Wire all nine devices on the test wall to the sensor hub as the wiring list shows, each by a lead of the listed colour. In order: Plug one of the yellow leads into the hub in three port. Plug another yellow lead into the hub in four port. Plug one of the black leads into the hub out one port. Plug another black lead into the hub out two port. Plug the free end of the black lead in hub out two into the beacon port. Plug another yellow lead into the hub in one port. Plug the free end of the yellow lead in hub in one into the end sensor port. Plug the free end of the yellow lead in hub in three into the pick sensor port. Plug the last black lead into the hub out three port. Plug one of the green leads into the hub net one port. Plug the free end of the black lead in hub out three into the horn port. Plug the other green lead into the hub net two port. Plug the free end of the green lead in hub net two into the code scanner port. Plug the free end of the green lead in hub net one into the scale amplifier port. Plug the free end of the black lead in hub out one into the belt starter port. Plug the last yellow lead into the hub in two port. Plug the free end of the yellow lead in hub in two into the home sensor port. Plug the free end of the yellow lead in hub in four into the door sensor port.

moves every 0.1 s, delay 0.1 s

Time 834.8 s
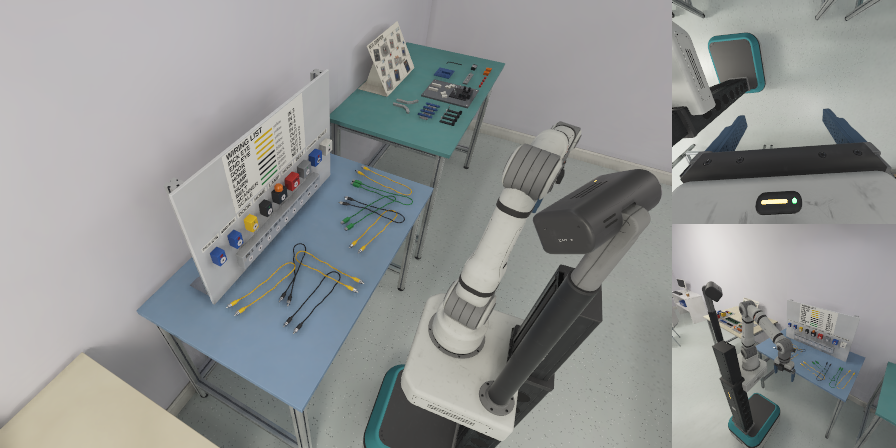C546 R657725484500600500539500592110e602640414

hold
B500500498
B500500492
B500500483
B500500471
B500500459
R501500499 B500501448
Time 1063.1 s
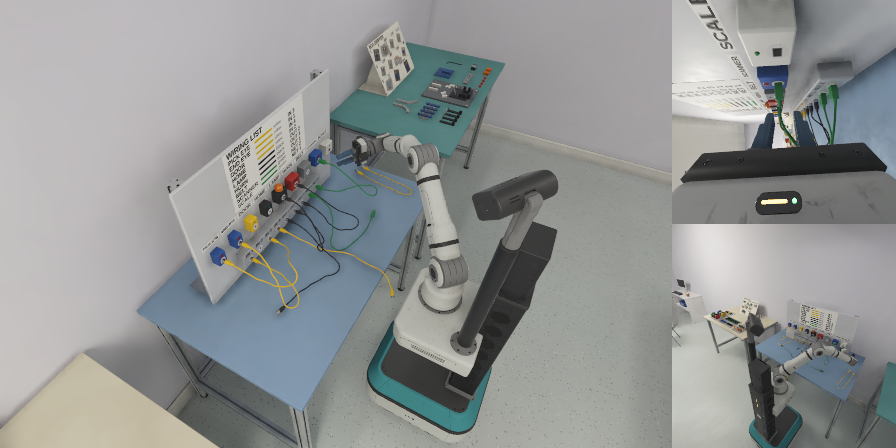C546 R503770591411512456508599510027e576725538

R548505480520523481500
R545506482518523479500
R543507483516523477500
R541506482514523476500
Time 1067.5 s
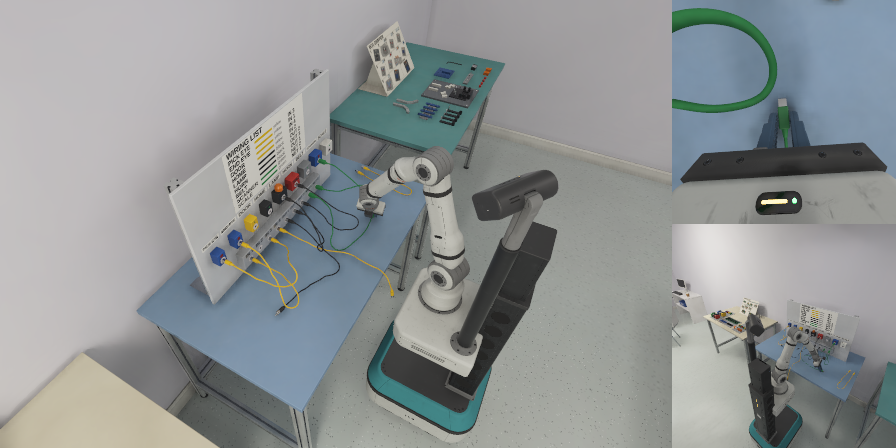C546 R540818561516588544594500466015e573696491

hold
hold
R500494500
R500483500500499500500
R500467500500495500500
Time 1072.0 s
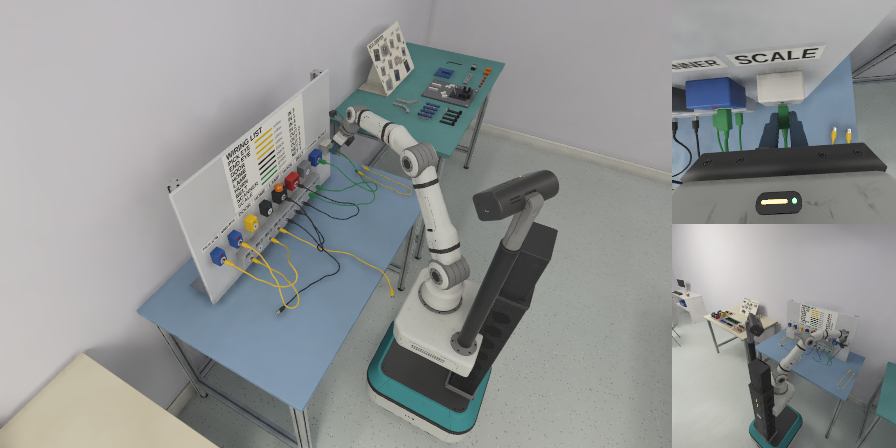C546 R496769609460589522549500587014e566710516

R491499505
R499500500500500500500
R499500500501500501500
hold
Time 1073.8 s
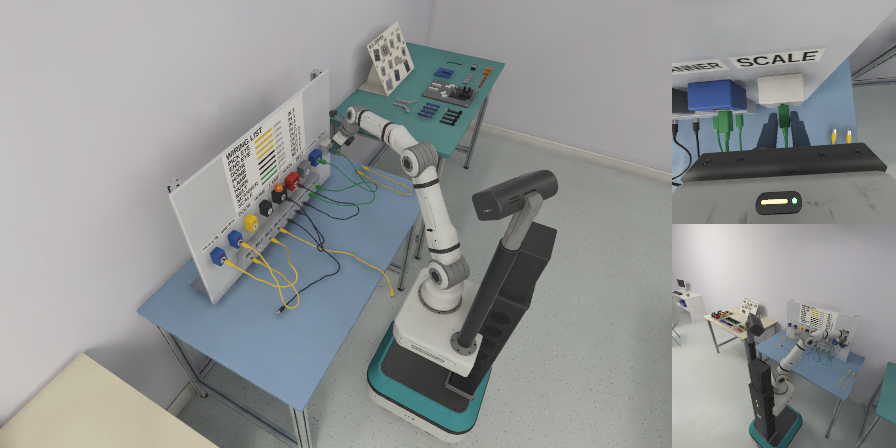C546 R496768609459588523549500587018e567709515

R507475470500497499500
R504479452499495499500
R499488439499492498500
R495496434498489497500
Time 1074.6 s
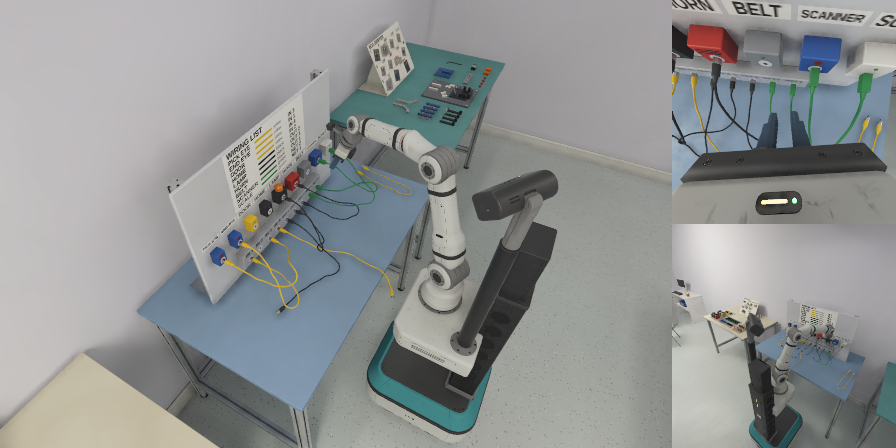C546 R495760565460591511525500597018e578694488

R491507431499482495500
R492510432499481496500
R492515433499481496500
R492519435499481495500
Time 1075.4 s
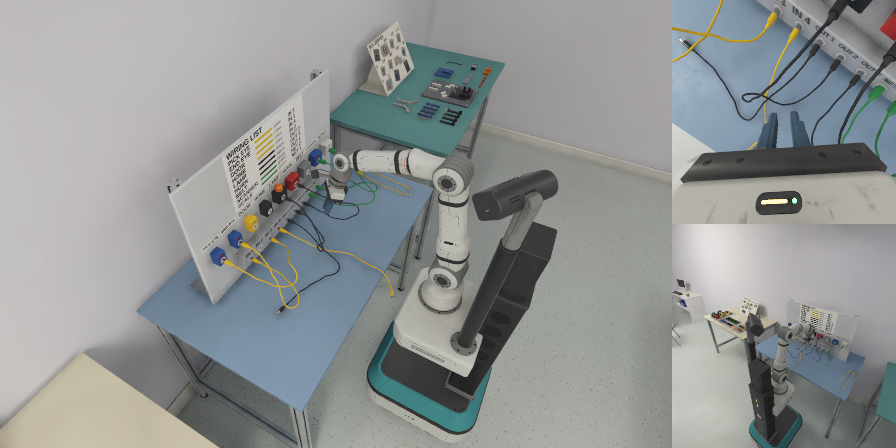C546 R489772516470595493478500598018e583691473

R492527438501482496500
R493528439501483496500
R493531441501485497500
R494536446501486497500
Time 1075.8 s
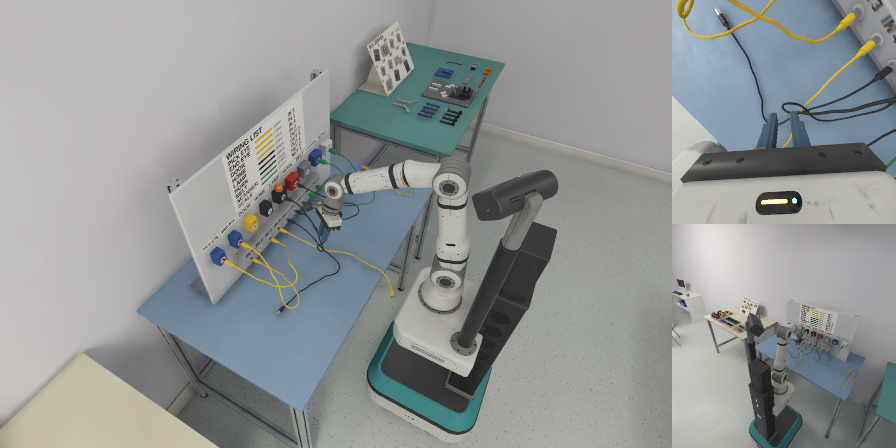C546 R486783491478597489455500589018e582691470

R495544456500488497500
R496550469500490498500
R497545483500493499500
R499534493
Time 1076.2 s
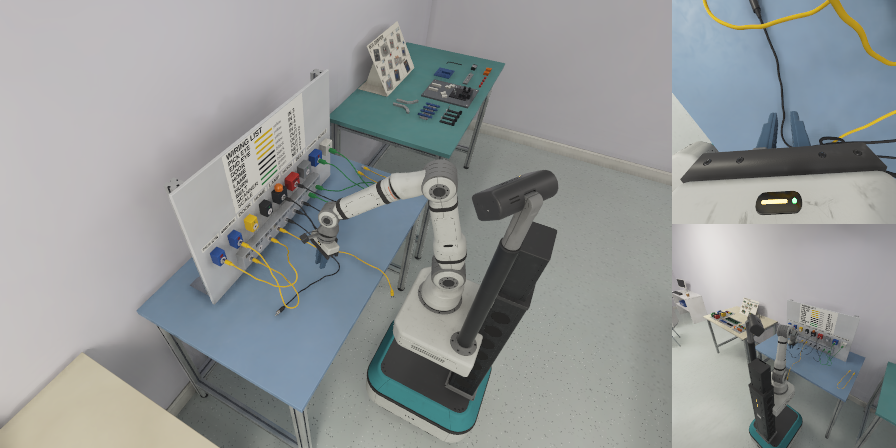C546 R484801475483598487442501581018e573692469

R500519499
R500508500
R500501500500500500500
hold
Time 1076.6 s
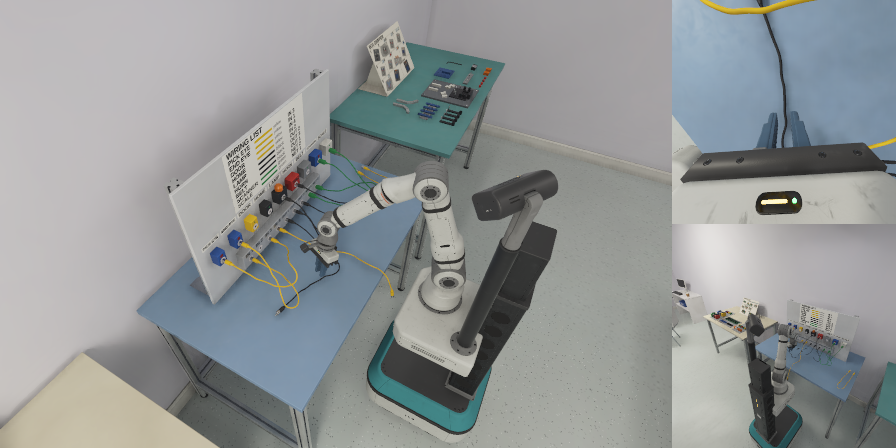C546 R484808474483598487440501580018e567694469

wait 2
R499508500
R499515499
R499519499
R499516500501500500500
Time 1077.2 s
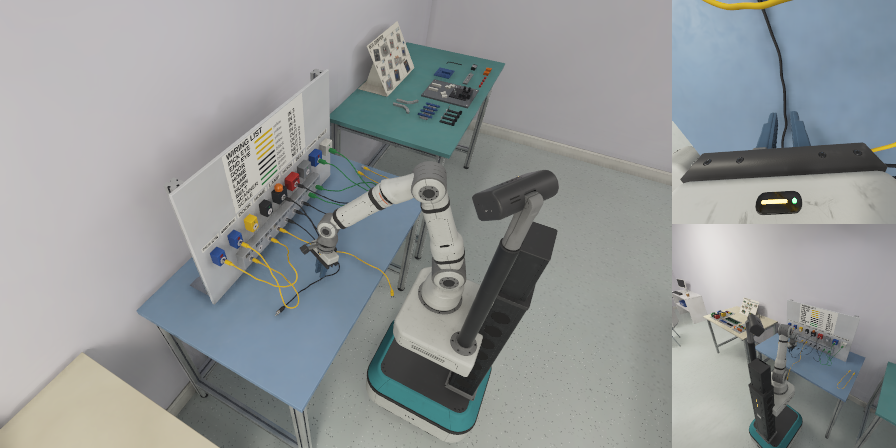C546 R484811474483598487440501580018e565695469

R499513500
R500510500
R500505500
hold
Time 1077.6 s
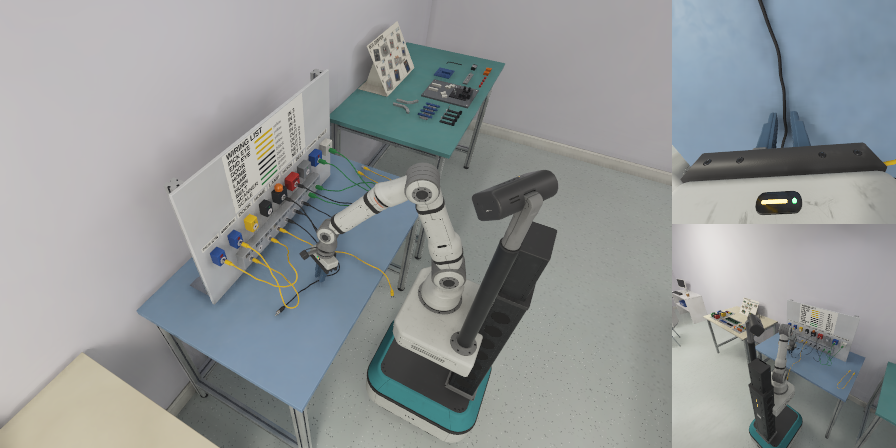C546 R484817474484598488440500580018e561696470

hold
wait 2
R500501500
R501503500
R501505500
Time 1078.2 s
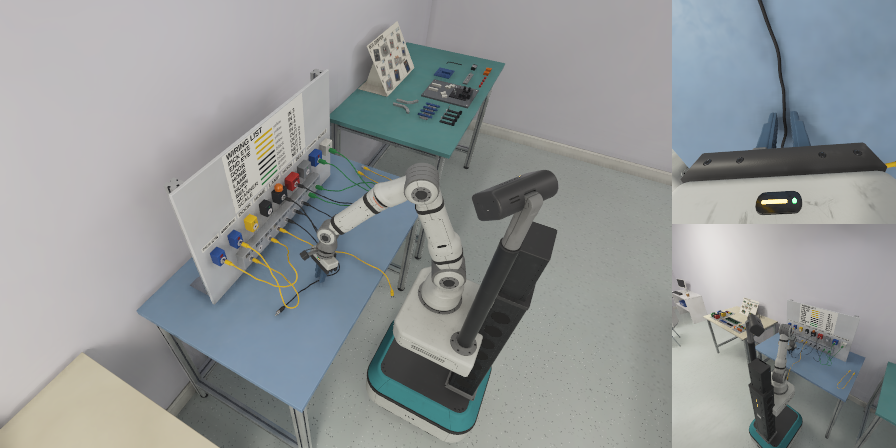C546 R484817474483598488440500580018e561696470

R501506500
R500506500
R500506500
R500500500
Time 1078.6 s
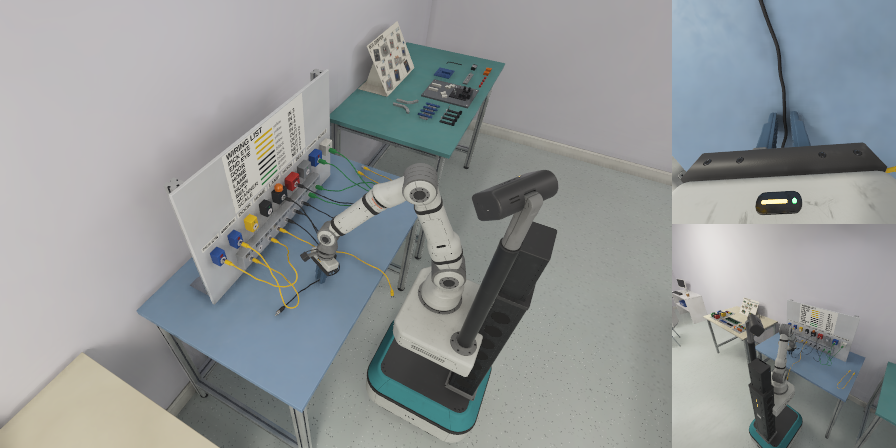C546 R484819474483598488440500580018e560697470

hold
hold
hold
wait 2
R500500500500500500482
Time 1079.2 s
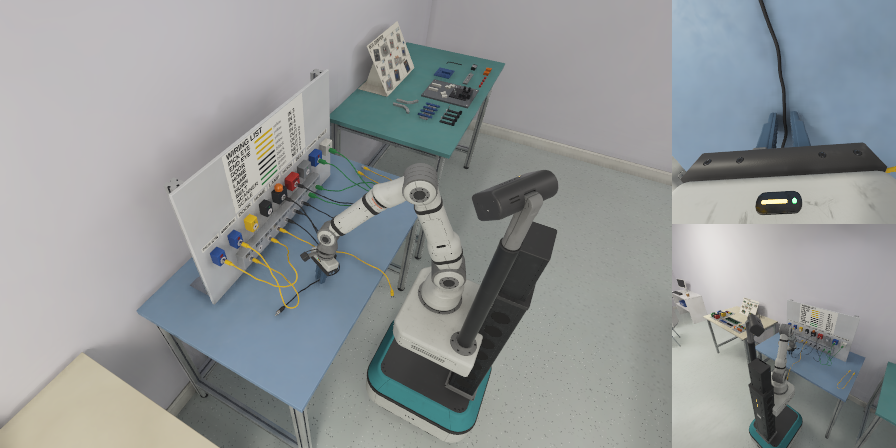C546 R484819474483598488440500580018e560697470

hold
hold
hold
hold
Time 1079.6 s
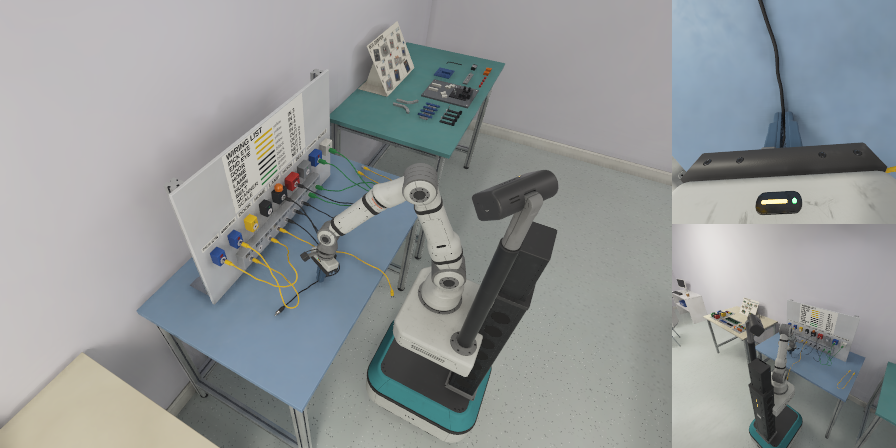C546 R484819474483598488440500580004e560697470

hold
R501498500
R504491501
R510484504500499501500
R523483510500498501500
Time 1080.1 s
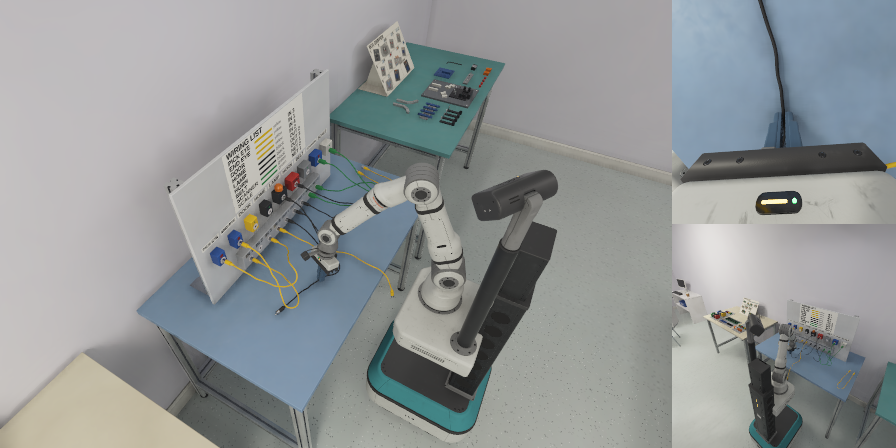C546 R485817474483598488440500580004e561696470

R534488515499497500500
R539493518499495499500
R540496518500493499500
R540498519501492500500
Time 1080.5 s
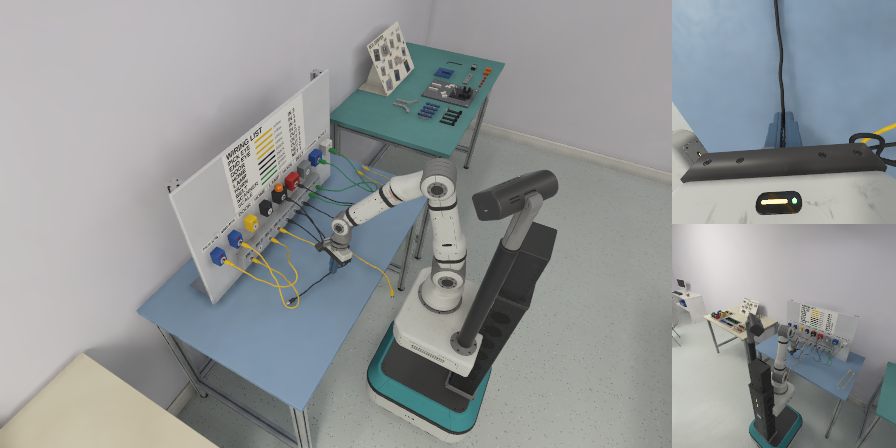C546 R500812481484598486435500576004e576692470

R538498521501491500500
R534499527500490500500
R529499532500490499500
R524500536500490499500
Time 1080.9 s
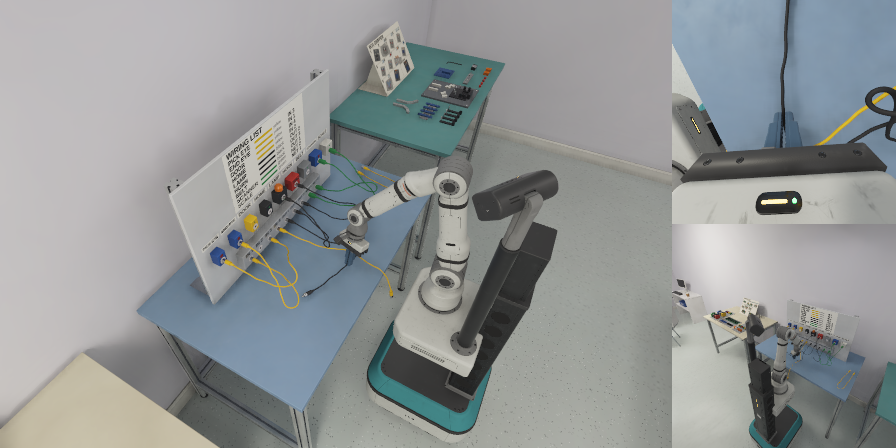C546 R513812490485598484427500568004e583690471

R520500539501490499500
R518500541501491500500
R517500541500491500500
R516500541500492500500
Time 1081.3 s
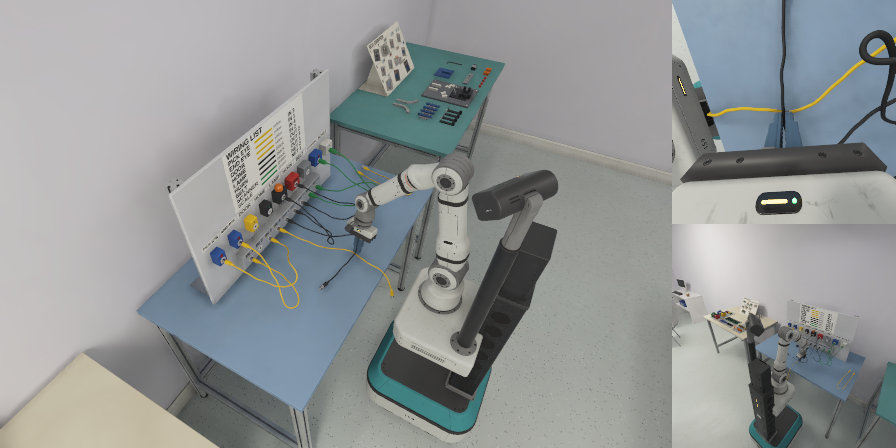C546 R521812505487598482418500558004e583691474

R516501541501492499500
R516505540501494499500
R514510536
R510517525500499500500
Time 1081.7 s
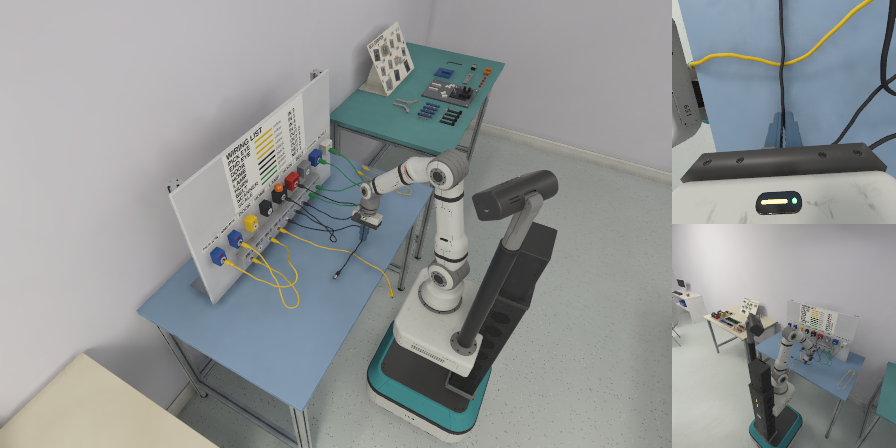C546 R527813521489598481413500549004e581692481

R505518513
R501513504
hold
hold
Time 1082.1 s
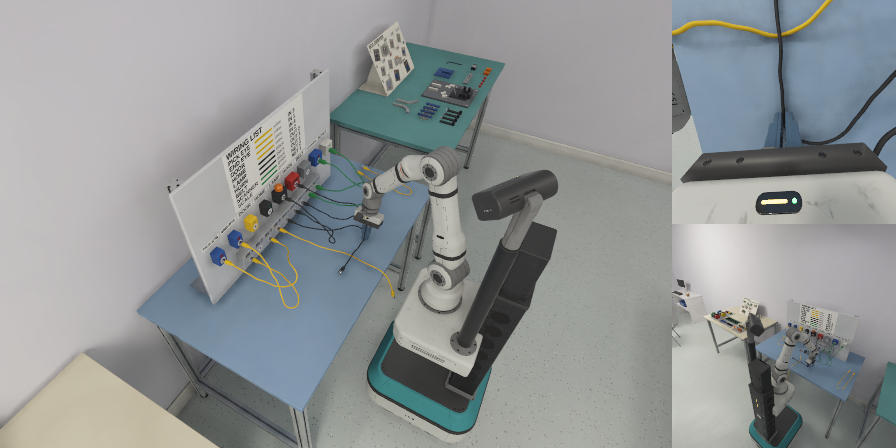C546 R529819526490598481413500549004e577694488

hold
hold
hold
hold
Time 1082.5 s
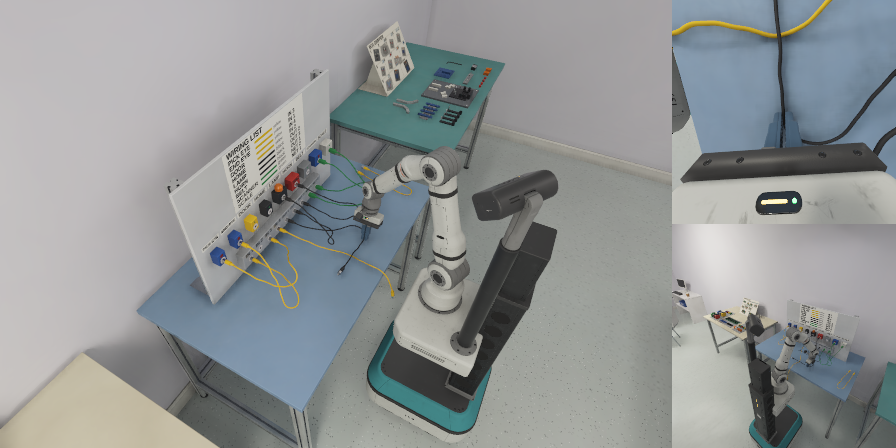C546 R529819526489598481413500549004e577694488

R501500500500500500523
hold
hold
hold
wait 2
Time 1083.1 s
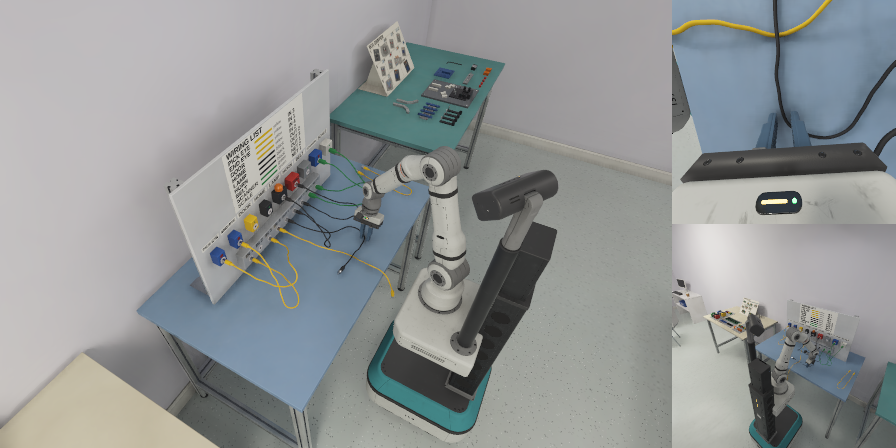C546 R529819526489598481413500549024e577694488

R499494499
R499484498
R494473490
R487467477498500501500
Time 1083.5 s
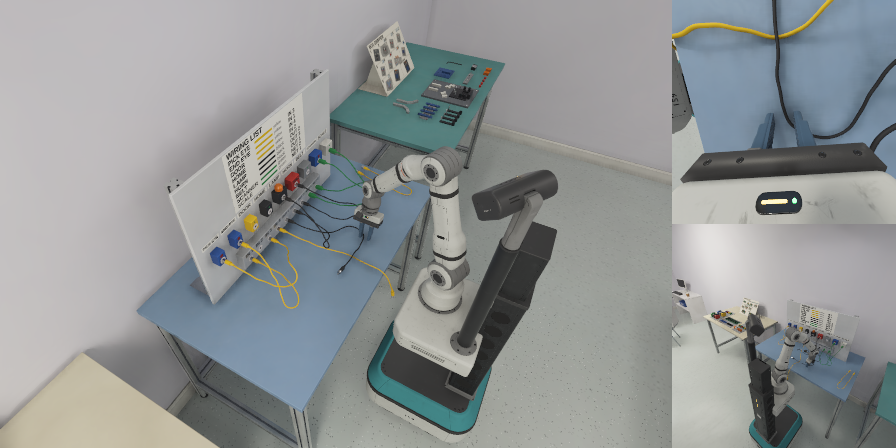C546 R529816526489598481413500549027e578694486

R478469463495500503500
R472478452492501504500
R468486446489501505500
R467490443488502506500
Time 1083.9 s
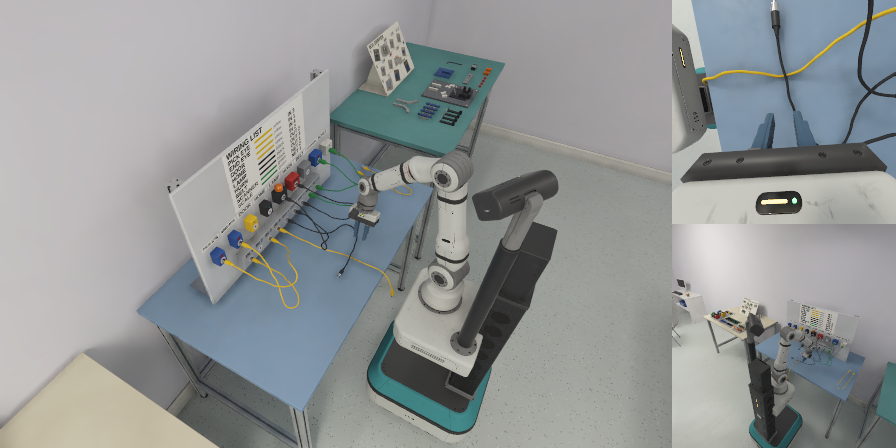C546 R521805513486596476413500549027e584691477

R468494445489502507500
R469500447490502506500
R475508458492501505500
R484515474
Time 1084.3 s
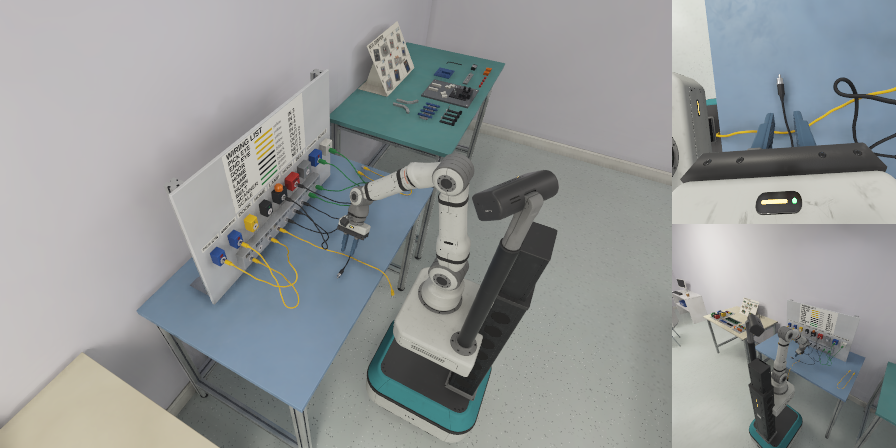C546 R508802491478591464414500551027e583691474

R493515488
R497510495
hold
hold
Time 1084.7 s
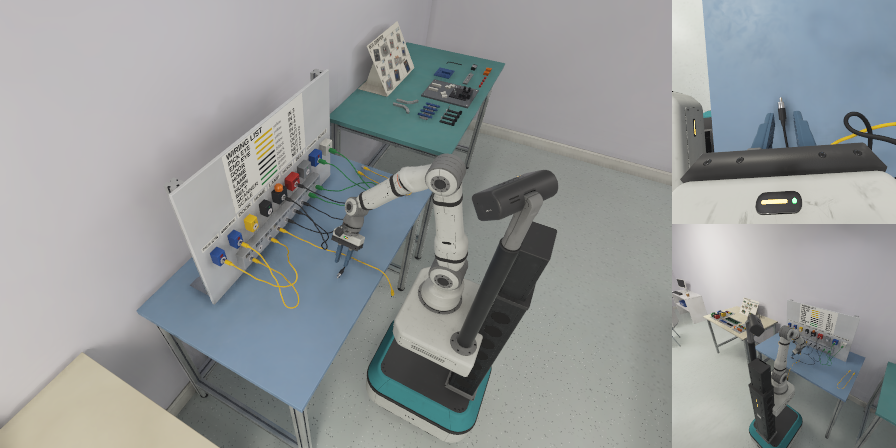C546 R504807484476589460414500552027e578692475

hold
hold
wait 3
R499509496499498500500
R499518492499496501500
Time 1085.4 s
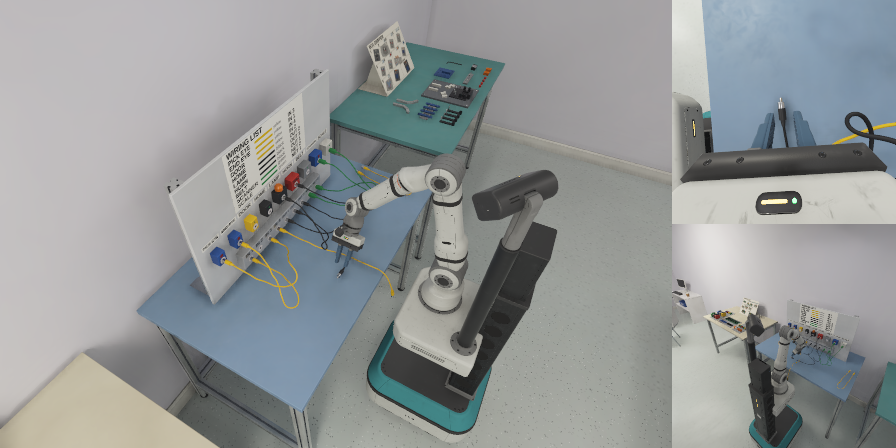C546 R504808484476589460414500552027e578692475

R499523493
R499519496500498500500
R500515498
R499511499
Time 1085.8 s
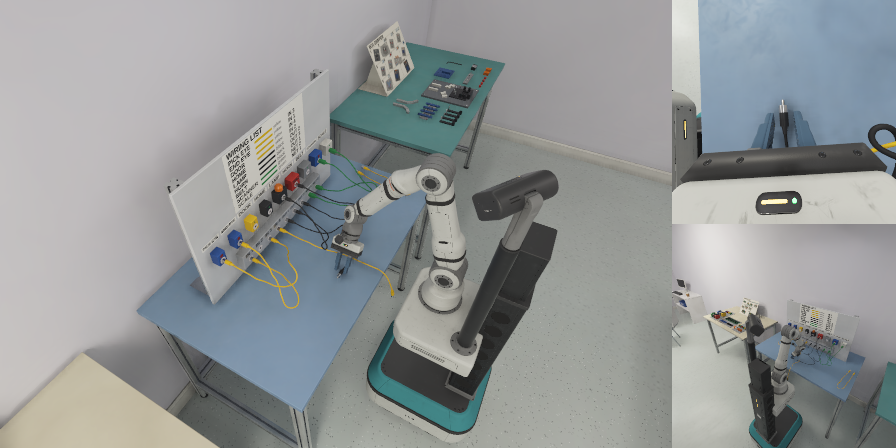C546 R504816481478588458412500548027e571694478

R500506500
R500502500
hold
hold
R500500500500500500473
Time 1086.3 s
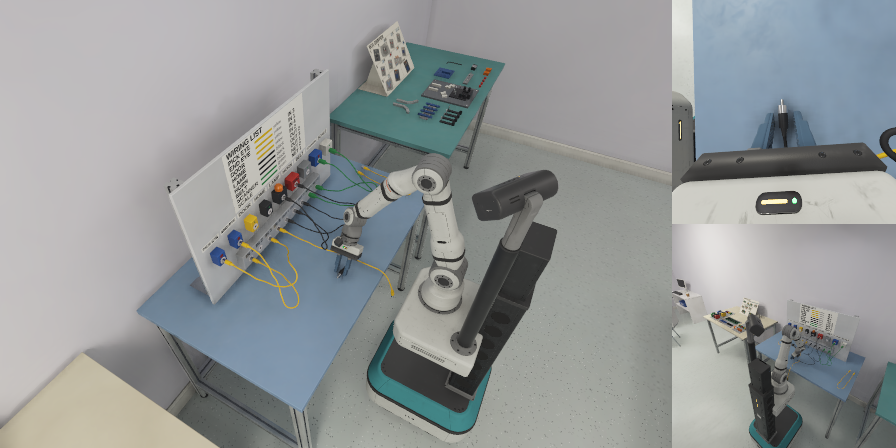C546 R504818481478588458412500548027e569694478

hold
hold
hold
R500498500
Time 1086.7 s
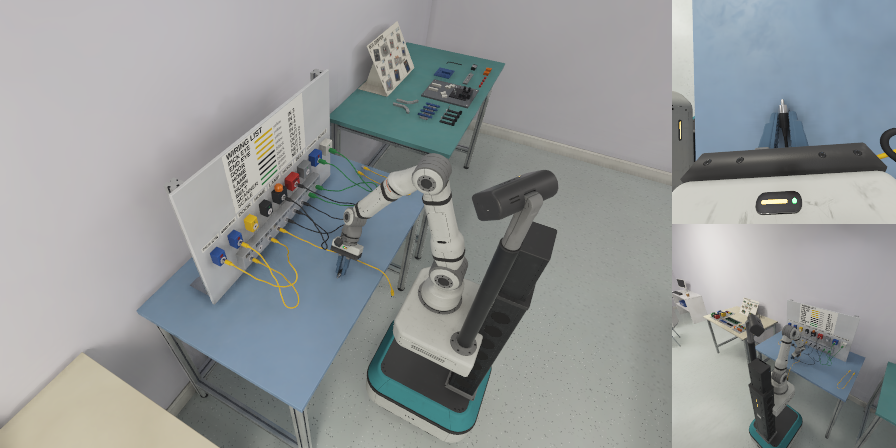C546 R503818481478588458412500548014e569694478

R501488500
R500475500500502501500
R500458501500507501500
R499446501500512500500
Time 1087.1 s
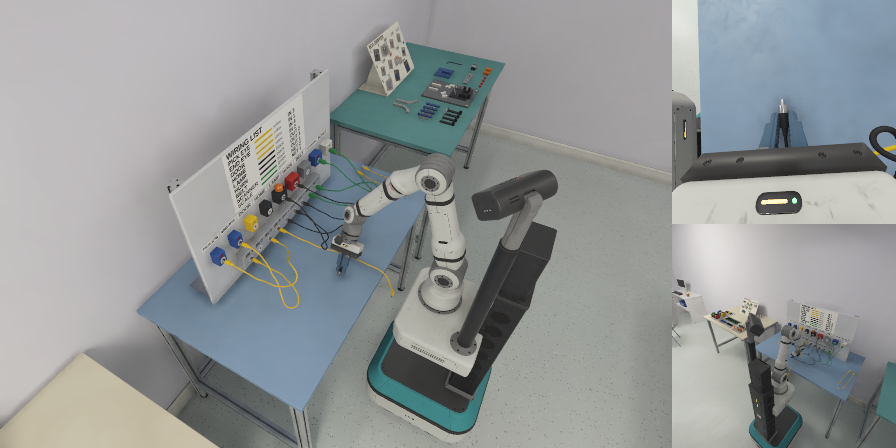C546 R504814481477588459413500549013e573693477

R499438501500518500500
R498436502500521500500
R496436510500525500500
R495440520500527499500
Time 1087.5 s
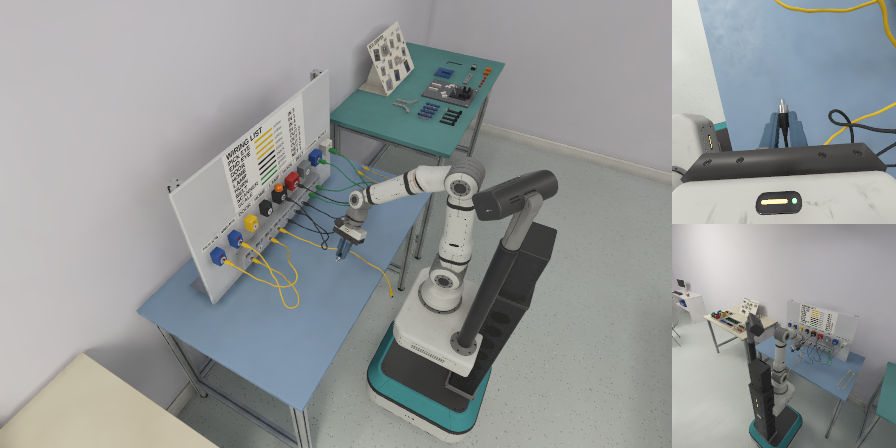C546 R503790482468588465426499567013e593689467

R492453538499529500500
R489468553499530500500
R487484564500531500500
R487493567501532499500
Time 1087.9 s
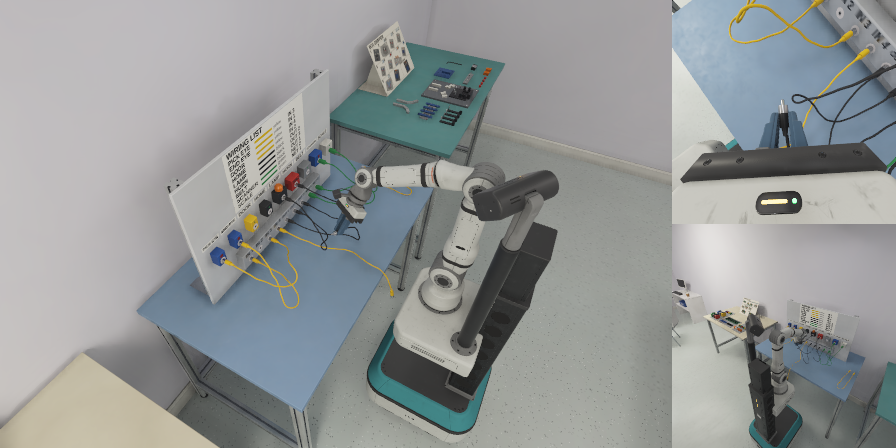C546 R500771495457588479457500590013e601689462

R488498569501532500500
R488499570501532500500
R489499570500530500500
R489499569500529500500
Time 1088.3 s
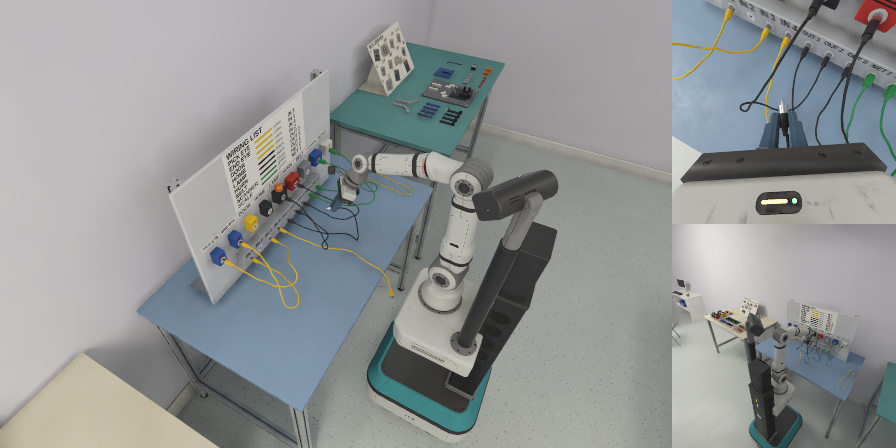C546 R495768526453588502504500600013e591689470

R488500569501526500500
R485500568501524500500
R480500563501520500500
R475501555501516500500
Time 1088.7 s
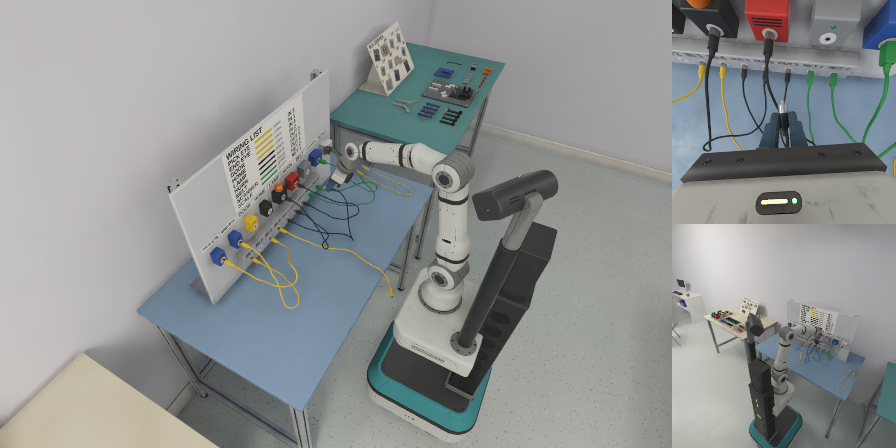C546 R491768549456588516535500594013e582691479

R473503540501510500500
R476503525
R485502511
R493501504
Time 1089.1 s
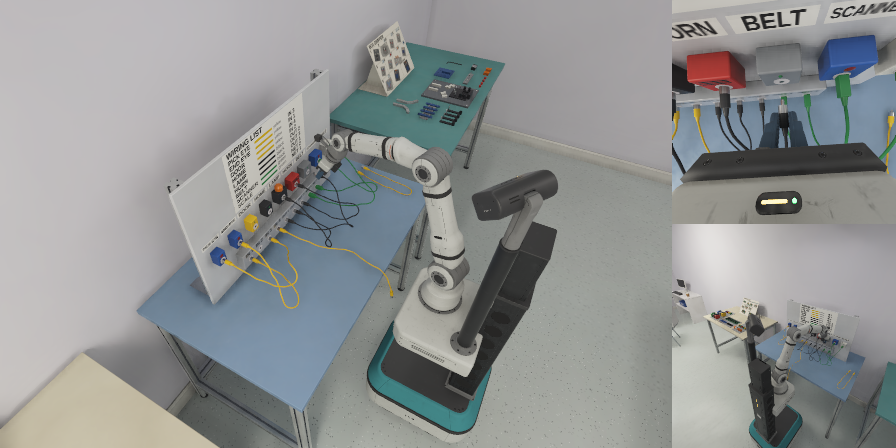C546 R481768567459588523549500587013e571696490

hold
hold
hold
hold
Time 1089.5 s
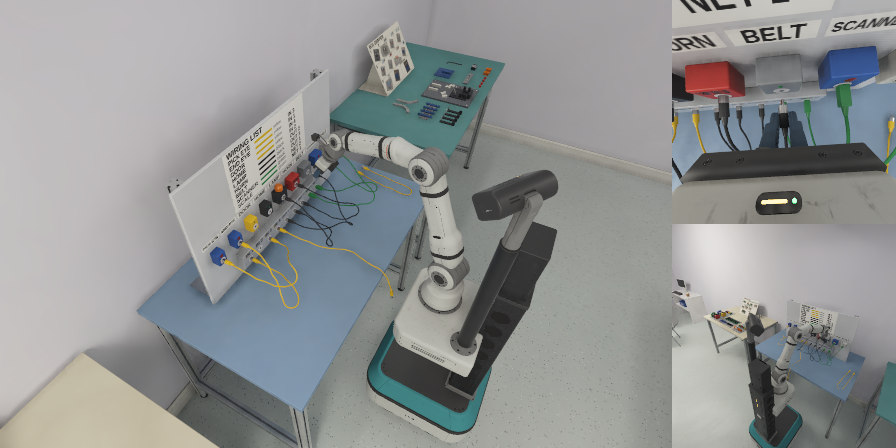C546 R479769568459588523549500587013e569697491

hold
R498500501
R496500502
R495501502
R495500503
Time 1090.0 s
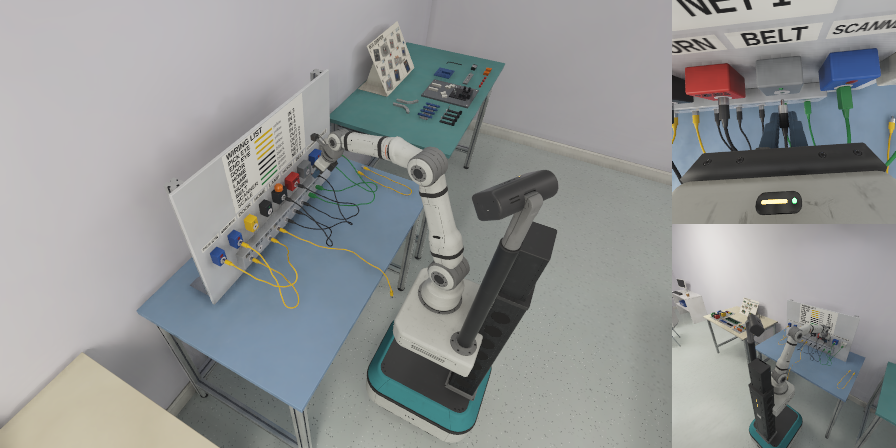C546 R478769568459588523549500587013e568698492

R495500503
R495500503
R495500503
R495499503
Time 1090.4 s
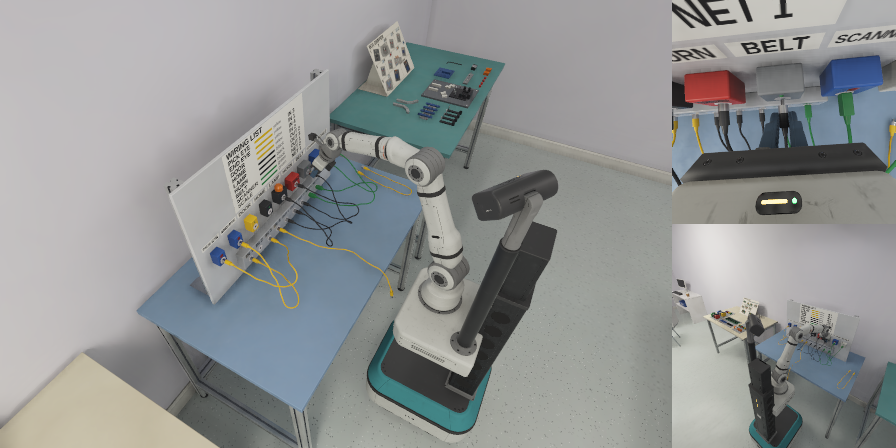C546 R476769569459588523549500587013e567698493

R494500503
R493500503
R492500504
R491500504
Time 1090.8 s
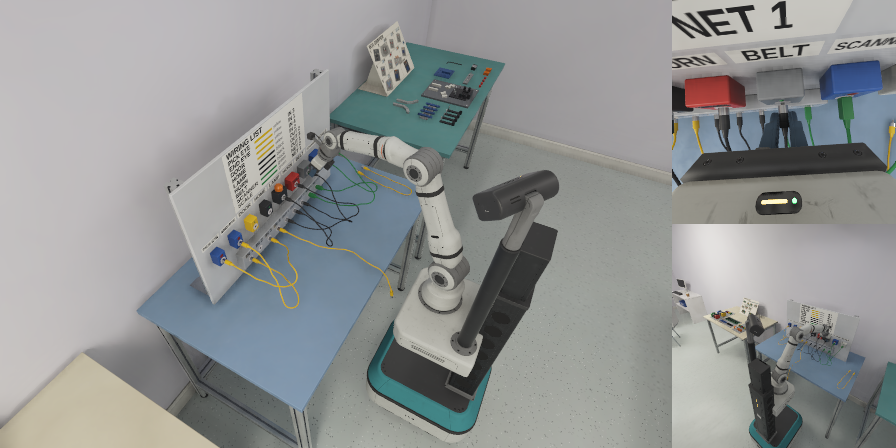C546 R475769570460589523549500587013e565699494

R491500505
R499500500500500500500
hold
hold
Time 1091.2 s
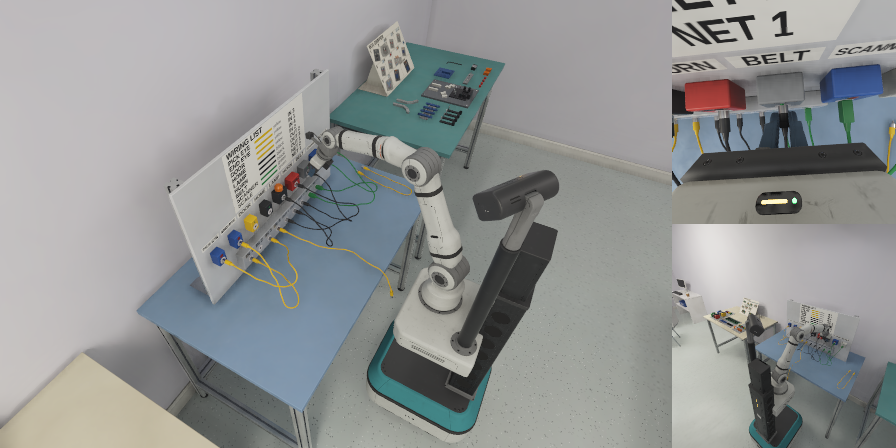C546 R474769571460589523549500587013e565700495

hold
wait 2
R500500500501499501500
R501500499
hold
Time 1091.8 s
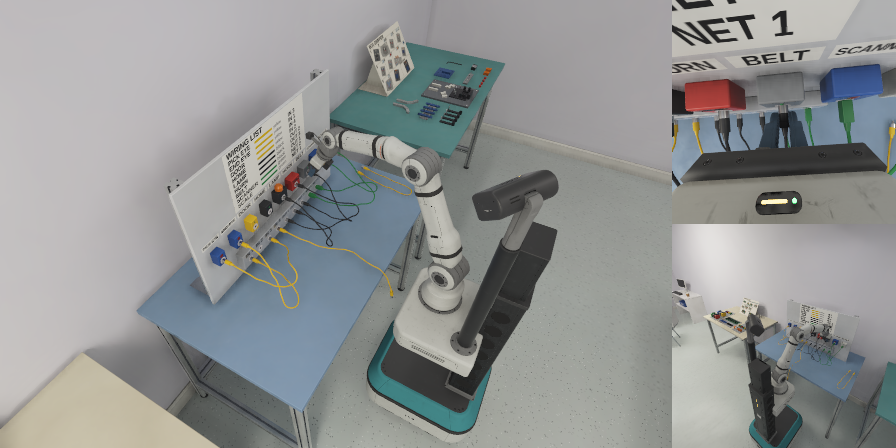C546 R474769571459588523549499587013e565699494

hold
R501500499499500500515
R501500499499500500514
hold
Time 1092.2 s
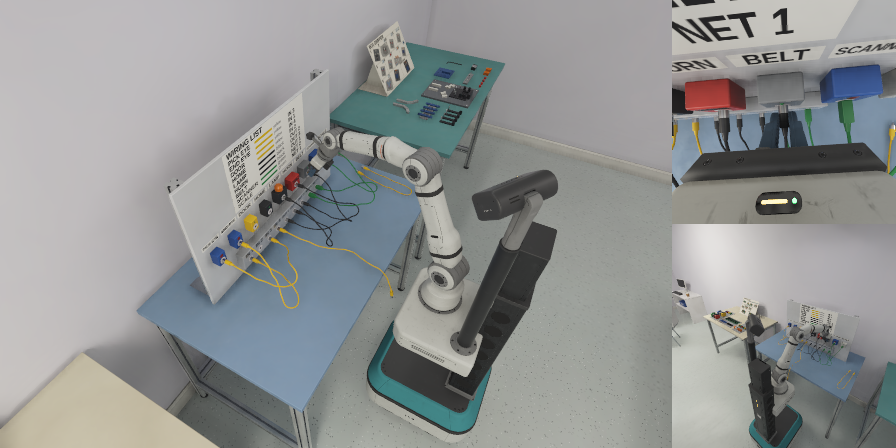C546 R474769571459588523549500587013e565699494

hold
hold
hold
hold
hold
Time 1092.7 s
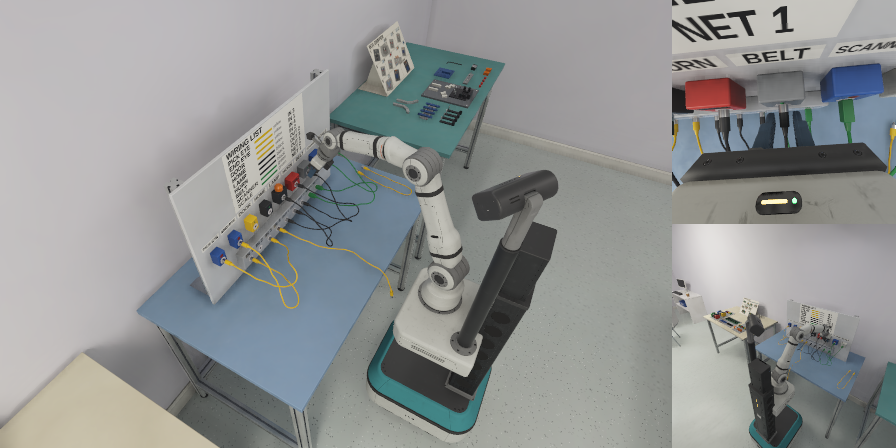C546 R474769570459588523549500587027e566699494

R501498500
R506490499
R511480500
R521469508
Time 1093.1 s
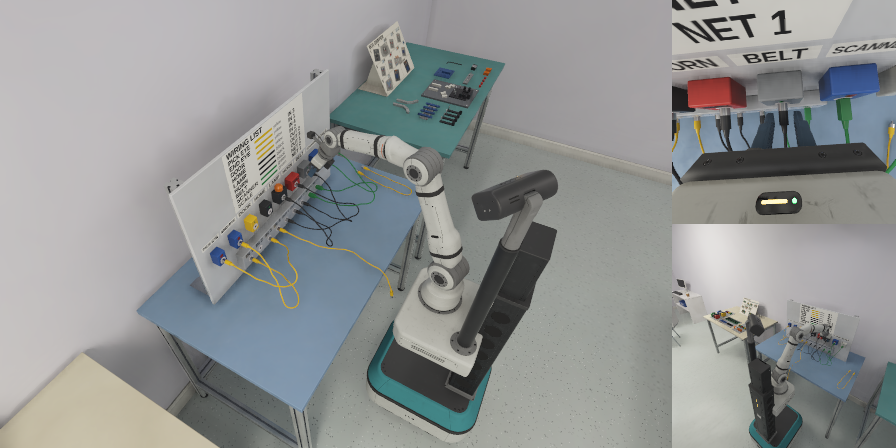C546 R476765570459588523549500587027e567698493

R529465519500501500500
R535467532500502500500
R536472541500503500500
R536479547500503500500
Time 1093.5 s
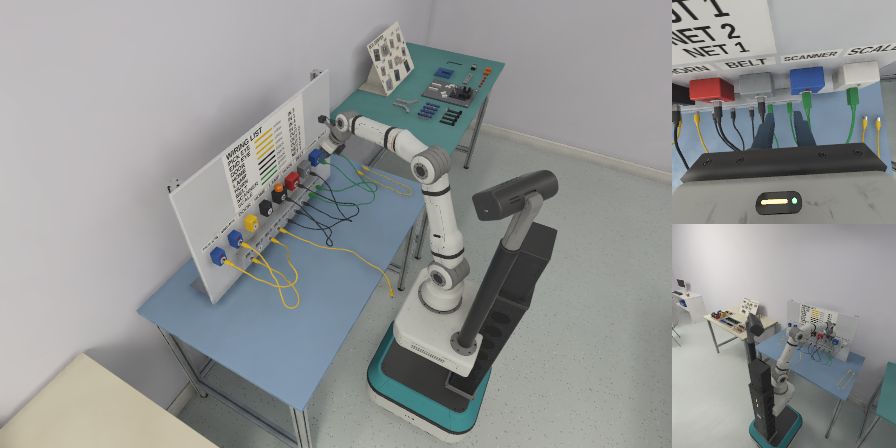C546 R487754579459588524550500586027e571697493

R537486549500503499500
R538498549500504499500
R536511549500504500500
R533527545500504500500
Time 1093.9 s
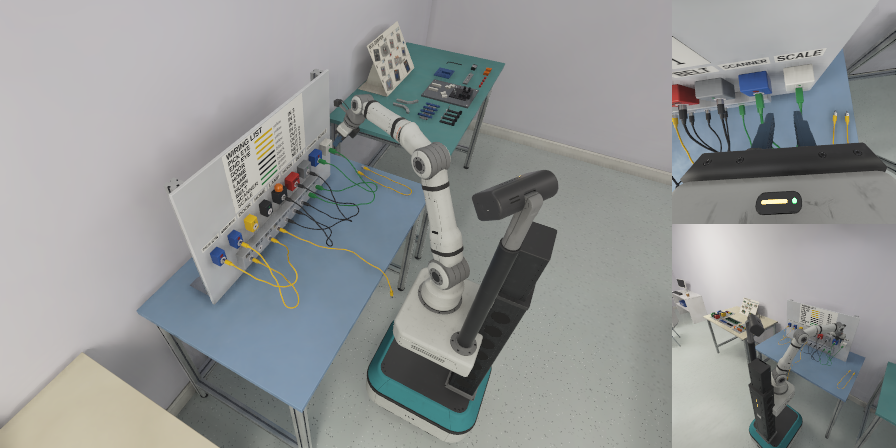C546 R504751601461588525555500584027e574701505

R530538540501505500500
R527545535501505500500
R526547534500505500500
R526549534500504500500
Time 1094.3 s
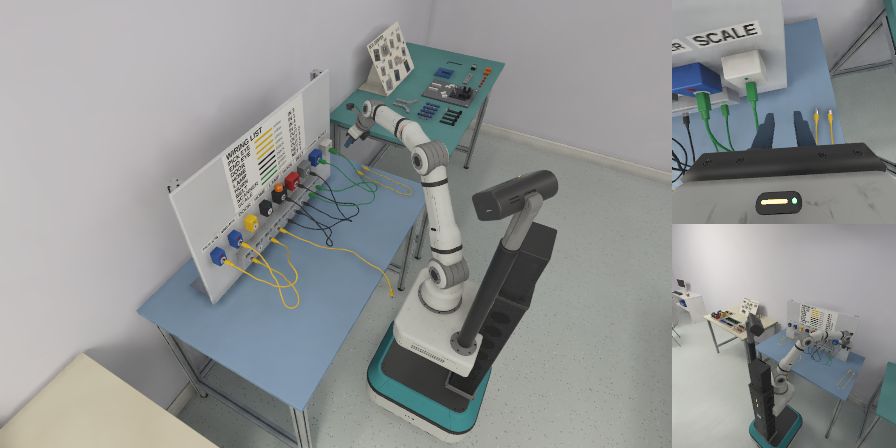C546 R514765614462588528559500581027e575704512

R525549533500504500500
R523550530500504500500
R520553527500504500500
R515555520
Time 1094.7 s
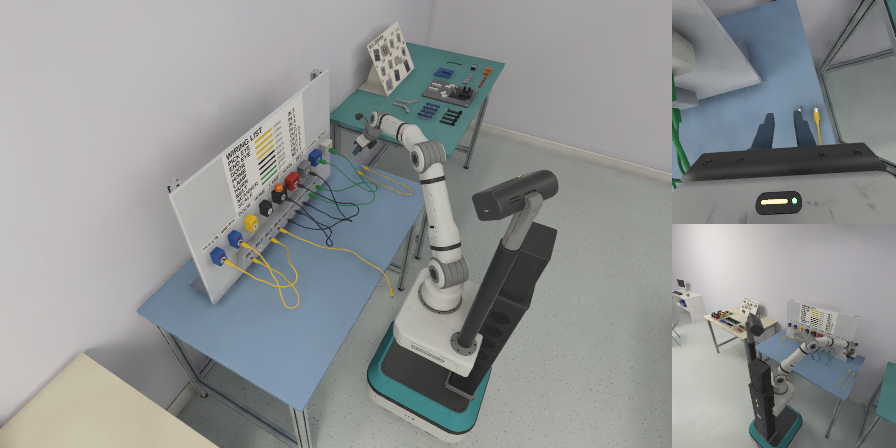C546 R523785627463588529563501577027e576711523

R511553513501502500500
R505543507501502500500
R502531503
R501517501
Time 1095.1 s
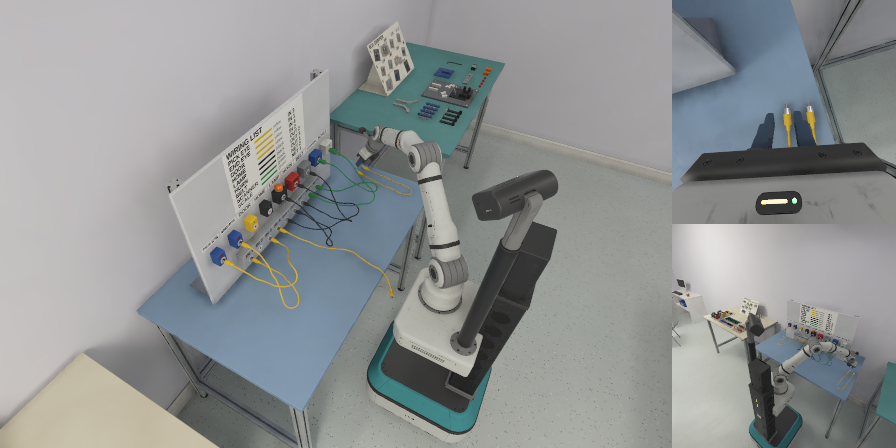C546 R527806632464588531566500575027e575719532

hold
hold
hold
hold
R501509500
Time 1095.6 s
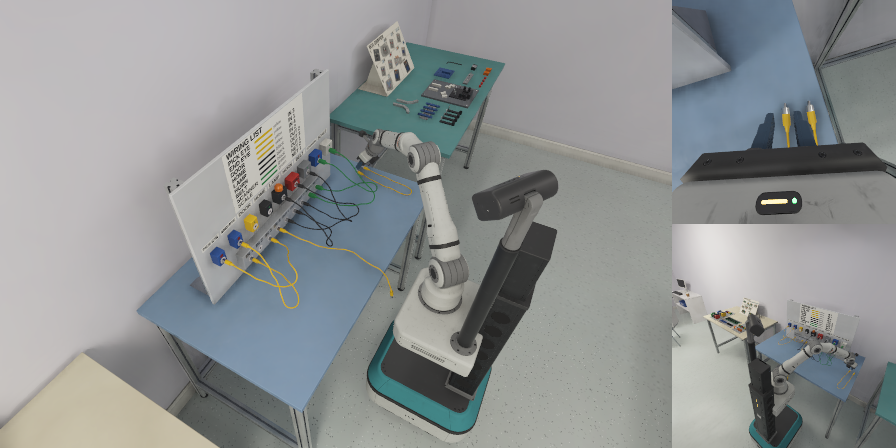C546 R527808632464588531566500575027e575719532

R501518501
R501523501499500499500
R501519501
R501514500
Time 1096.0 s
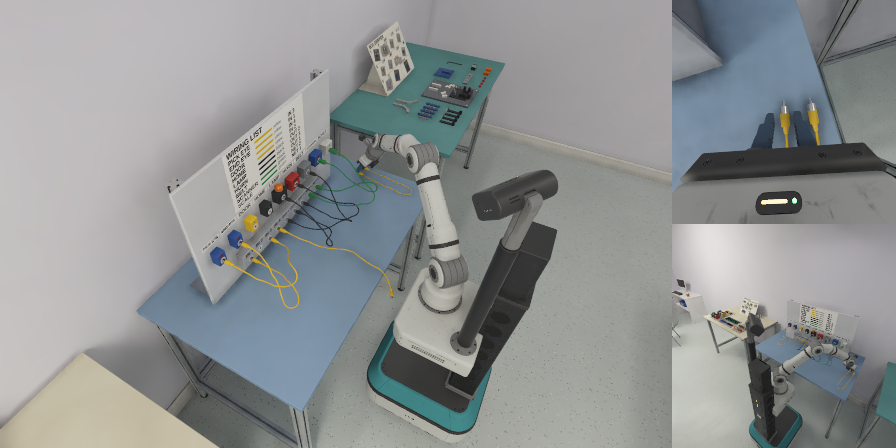C546 R528814632465589530566500575027e574721534

R501511500
R500506500
hold
hold
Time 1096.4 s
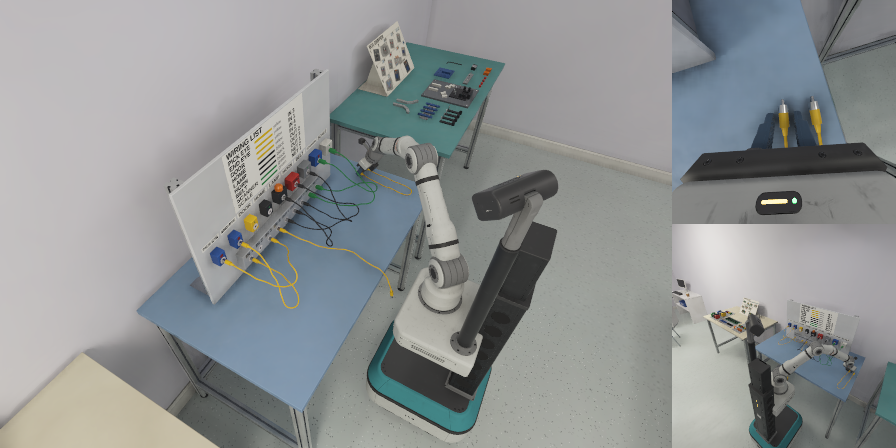C546 R528818633465589530566500575027e574723536

R500500500500500500473
hold
hold
hold
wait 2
